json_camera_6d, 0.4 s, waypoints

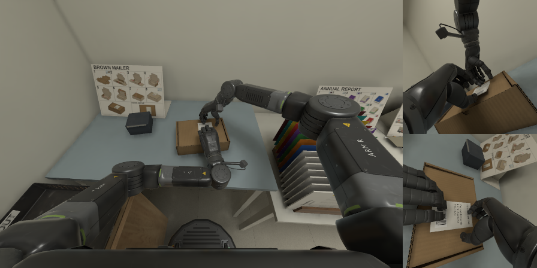R 45 -58 702, 12 69 72, -90 -23 37, 52, tips 15 13 124, 21 80 125, 4 81 125, -12 81 122, -27 83 109. L 37 4 631, -16 -23 96, 11 96 25, 24, tips 15 -26 124, 22 -64 126, 4 -64 125, -13 -65 122, -28 -67 109. Base. Head 0 49. Camera 585, 0 -66 -75
{"right": {"position": [0.045, -0.058, 0.702], "rotation": [-0.419, 0.688, -0.592, -0.901, -0.232, 0.368], "gripper": 0.052, "thumb": [0.015, 0.013, 0.124], "index": [0.021, 0.080, 0.125], "middle": [0.004, 0.081, 0.125], "ring": [-0.012, 0.081, 0.122], "little": [-0.027, 0.083, 0.109]}, "left": {"position": [0.037, 0.004, 0.631], "rotation": [0.981, -0.147, 0.124, 0.113, 0.963, 0.245], "gripper": 0.024, "thumb": [0.015, -0.026, 0.124], "index": [0.022, -0.064, 0.126], "middle": [0.004, -0.064, 0.125], "ring": [-0.013, -0.065, 0.122], "little": [-0.028, -0.067, 0.109]}, "base": [0.000, 0.000, 0.000], "head": [0.001, 0.851]}

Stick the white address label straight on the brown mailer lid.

{"right": {"position": [0.046, -0.055, 0.704], "rotation": [-0.417, 0.687, -0.594, -0.900, -0.225, 0.372], "gripper": 0.054, "thumb": [0.015, 0.013, 0.124], "index": [0.022, 0.083, 0.126], "middle": [0.004, 0.082, 0.126], "ring": [-0.013, 0.081, 0.122], "little": [-0.027, 0.082, 0.109]}, "left": {"position": [0.042, 0.022, 0.612], "rotation": [0.981, -0.147, 0.124, 0.113, 0.963, 0.246], "gripper": 0.028, "thumb": [0.015, -0.024, 0.124], "index": [0.021, -0.069, 0.125], "middle": [0.004, -0.069, 0.125], "ring": [-0.013, -0.070, 0.122], "little": [-0.028, -0.072, 0.109]}, "base": [0.000, 0.000, 0.000], "head": [0.002, 0.850]}
